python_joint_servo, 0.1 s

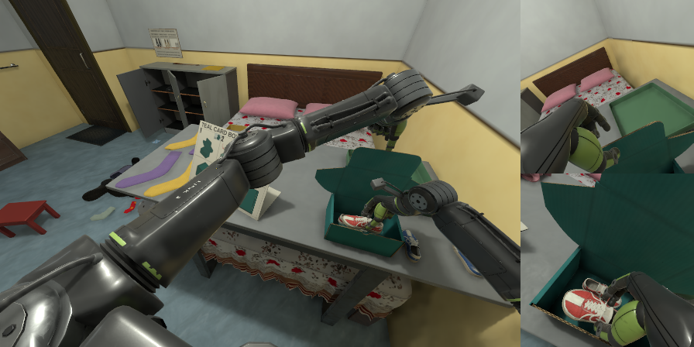R joints 59 35 -58 85 56 -74 42, 572 -152 109, -22 20 -96, 98 7 -21, 29, tips 16 25 124, 23 69 125, 7 69 125, -10 43 56, -22 42 51. L joints 92 -9 -66 50 41 -74 65, 664 -124 354, 20 -25 -95, -98 -9 -18, 17, tips 15 -25 124, 15 -69 125, 6 -44 74, -10 -40 67, -22 -39 60. Torso joints 446. Base. Camera 103 31 624, 70 30 -65, 39 -92 0
right.servo_j([1.034, 0.607, -1.010, 1.481, 0.983, -1.283, 0.740])
right.gripper.move(0.029)
right.move_thumb(0.016, 0.025, 0.124)
right.move_index(0.023, 0.069, 0.125)
right.move_middle(0.007, 0.069, 0.125)
right.move_ring(-0.010, 0.043, 0.056)
right.move_little(-0.022, 0.042, 0.051)
left.servo_j([1.609, -0.151, -1.148, 0.878, 0.716, -1.284, 1.132])
left.gripper.move(0.017)
left.move_thumb(0.015, -0.025, 0.124)
left.move_index(0.015, -0.069, 0.125)
left.move_middle(0.006, -0.044, 0.074)
left.move_ring(-0.010, -0.040, 0.067)
left.move_little(-0.022, -0.039, 0.060)
torso.move(0.446)
base.move(0.000, 0.000, 0.000)

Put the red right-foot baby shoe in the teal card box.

right.servo_j([0.986, 0.585, -1.024, 1.423, 0.963, -1.231, 0.714])
right.gripper.move(0.014)
right.move_thumb(0.019, 0.045, 0.119)
right.move_index(0.023, 0.058, 0.123)
right.move_middle(0.006, 0.059, 0.121)
right.move_ring(-0.011, 0.043, 0.056)
right.move_little(-0.022, 0.041, 0.051)
left.servo_j([1.609, -0.151, -1.148, 0.880, 0.715, -1.285, 1.133])
left.move_thumb(0.015, -0.024, 0.124)
left.move_index(0.015, -0.070, 0.125)
left.move_little(-0.021, -0.039, 0.060)
